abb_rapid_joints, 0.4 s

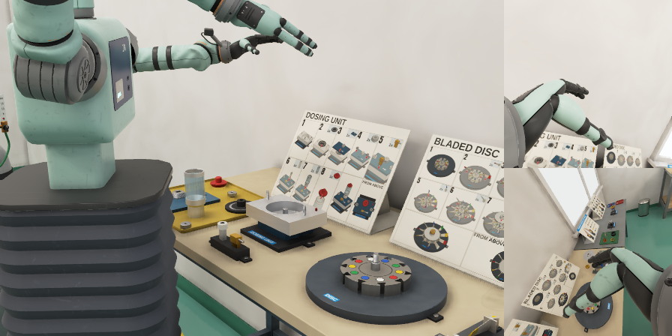R joints -11 147 37 137 -122 49 -5, 404 -145 546, 61 66 -43, 57 -75 -33, 81, tips 13 -10 103, 18 89 104, 3 90 105. L joints -41 69 37 120 51 4 99, 382 462 487, 73 -68 -8, -66 -68 -30, 81, tips 13 10 103, 20 -89 104, 6 -89 105. Torso joints 435. Base. Camera 324 -1212 610, 0 96 -27, 100 -1 -2
T_ROB_R: MoveAbsJ [-10.7,146.6,37.2,137.0,-122.1,49.4,-4.7], vmax, fine, tool0;
T_ROB_R: g_MoveTo 80.6;
T_ROB_R: Set_thumb [12.6,-10.3,103.3];
T_ROB_R: Set_index [17.8,89.0,104.3];
T_ROB_R: Set_middle [3.4,89.6,105.3];
T_ROB_L: MoveAbsJ [-40.5,69.4,36.9,120.2,50.5,4.1,98.7], vmax, fine, tool0;
T_ROB_L: g_MoveTo 80.6;
T_ROB_L: Set_thumb [12.8,10.4,103.3];
T_ROB_L: Set_index [19.8,-88.9,104.3];
T_ROB_L: Set_middle [5.6,-89.4,105.3];
Set_torso [435.3];
Set_base [0.0,0.0,0.0];

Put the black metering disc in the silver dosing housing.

T_ROB_R: MoveAbsJ [-10.6,146.6,37.0,137.0,-122.1,49.3,-4.7], vmax, fine, tool0;
T_ROB_L: MoveAbsJ [-36.1,58.5,27.7,118.3,69.2,-29.9,76.3], vmax, fine, tool0;
T_ROB_L: Set_thumb [12.7,10.2,103.3];
T_ROB_L: Set_index [19.3,-89.0,104.3];
